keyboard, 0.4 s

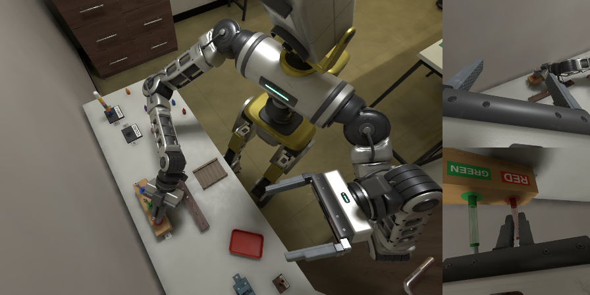R -189 737 94, -30 68 -67, 91 0 -41, 9. L 119 390 48, -93 31 -19, -10 30 95, 110. Base. Camera 1634, 3 90 43, 100 -3 0

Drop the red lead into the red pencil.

R> z17
